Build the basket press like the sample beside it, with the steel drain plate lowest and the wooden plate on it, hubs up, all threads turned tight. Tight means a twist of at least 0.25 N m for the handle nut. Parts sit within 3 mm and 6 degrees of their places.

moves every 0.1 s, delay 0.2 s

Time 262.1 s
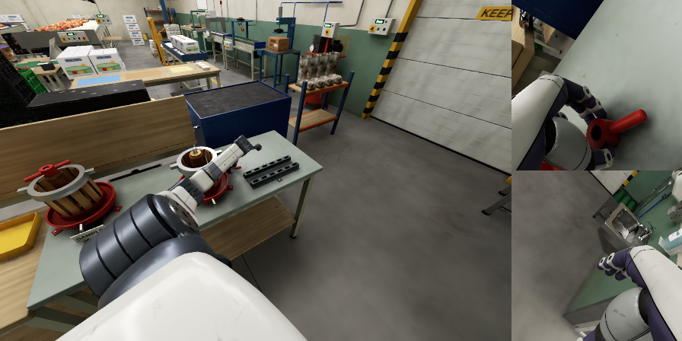C542 R651525219500600500577500564096t515488623i521606624m504606625r487607622l472604602e613538153 L466657426479597489549500413032t515479625i524432625m506433626r490460566l479461559e444608338 E550543

L501500500l501500497
L503499503i499505498r500500497
L506498506i499507498m500509497r500500497l501499497
L507498507r500500497
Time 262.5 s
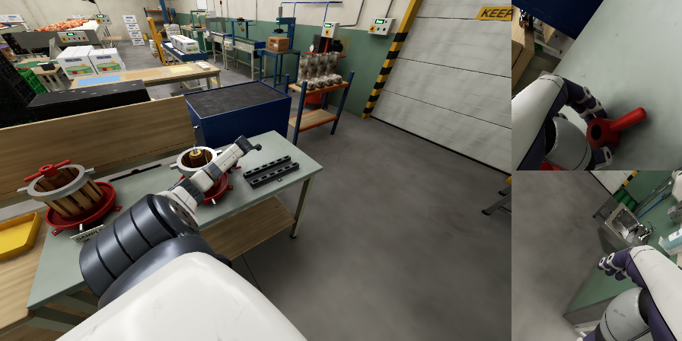C542 R651525219500600500577500564096t515488623i521606624m504606625r487607622l472604602e613538153 L466657426479597489549500413028t515476624i523432625m506433625r490460563l479461557e444608339 E550543

L507496507t501485497i499508499r500500497l500500498
L504485504t501484496i499508498r500500497l500500498
L501471501500502500500t501482495i499509497m499511496l500500498
L496455501500507500500t501479494i499510497r500499498l500499498
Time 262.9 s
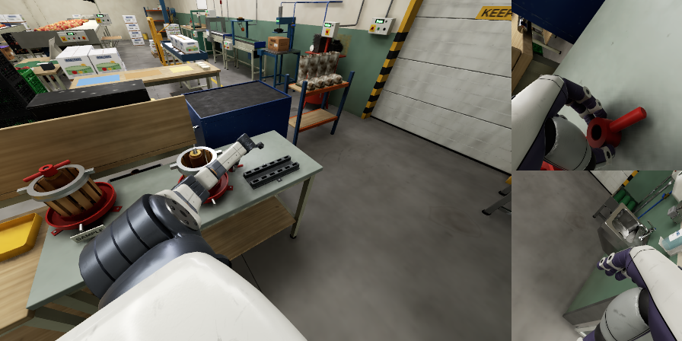C542 R651525219500600500577500564096t515488623i521606624m504606625r487607622l472604602e613538152 L469656429479597488549500413028t516476624i523432626m507433625r490460560l479460554e448607340 E550543

L492447500500513500500l500499498e472482504
L487444499500516500500r500499499e465478502
L484445496500517500500m500511496r499499499l500499499
L481446492500516500500
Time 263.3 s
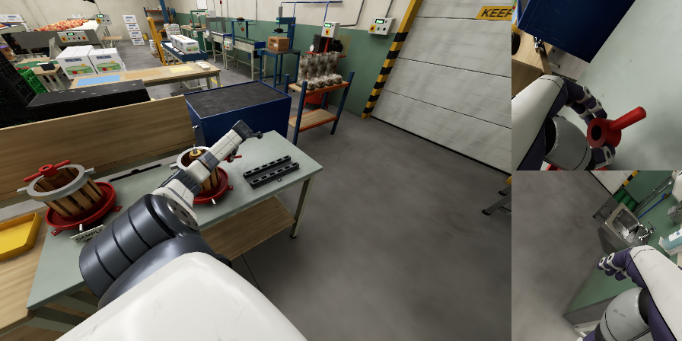C542 R651525219500600500577500564096t515488623i521606624m504606625r487607622l472604602e613538152 L467637429478597491538500407028t516476624i524432625m506433625r491459558l479459552e442602342 E550543

L480447488499516500500
L479448483499516500500t500480495r500499499
L478451478500516500500
L477455473500517500500
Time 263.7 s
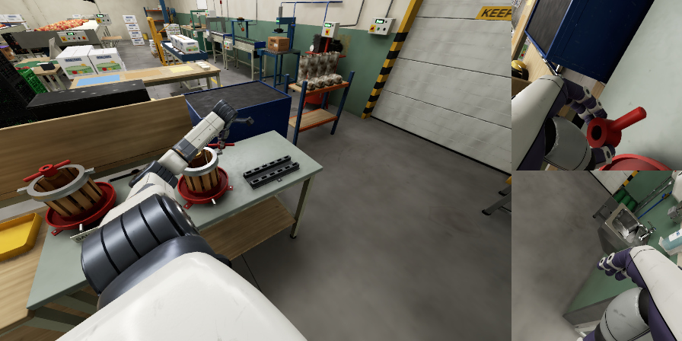C542 R651525219500600500577500564096t515488623i521606624m504606625r487607622l472604602e613538152 L458613424476597497512500401028t515476624i524432625m506433625r490458557l478459551e423591339 E550543

L476459468500516500500
L475465463499516500500
L475472459499515500500
L477483457499512500500
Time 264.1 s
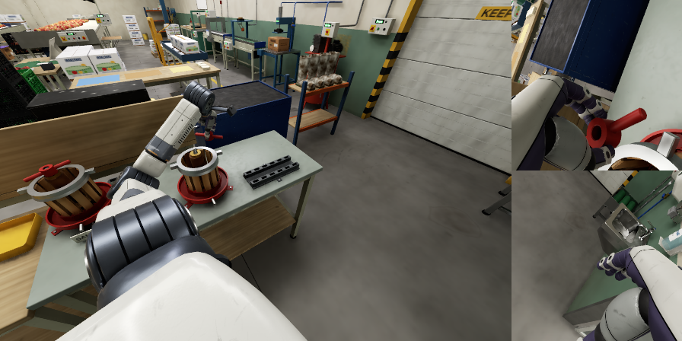C542 R651525219500600500577500564096t515488623i521606624m504606625r487607622l472604602e613538152 L449597414476597503491501400028t515476624i524433625m506433625r490458556l478458551e416592333 E550543

L481494460500508500500
L488505472499504500500
L494512485
L498510495
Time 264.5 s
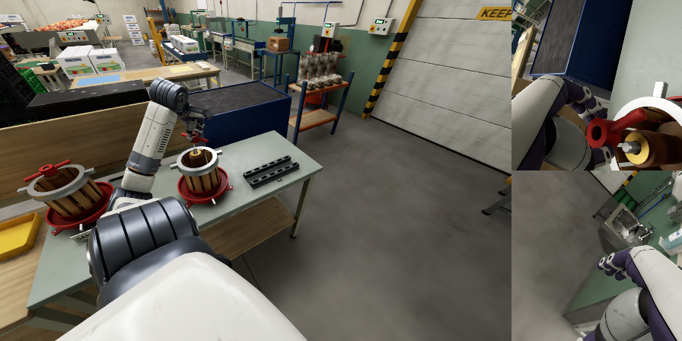C542 R651525219500600500577500564096t515488623i521606624m504606625r487607622l472604602e613538153 L441591398476597507475501403028t515476624i524433625m506433625r490458556l478458551e413600324 E550543

hold
hold
hold
hold
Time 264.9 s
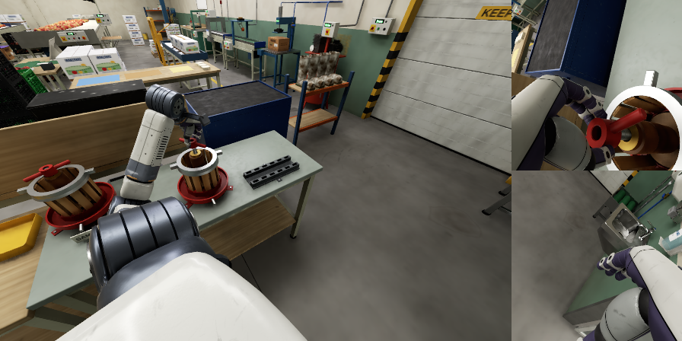C542 R651525219500600500577500564096t515488623i521606624m504606625r487607622l472604602e613538152 L439594395476597506474500403028t515476624i524433625m506433625r490458556l478458551e413604320 E550543

hold
L501501500
L502503500
L502504499
L501504499
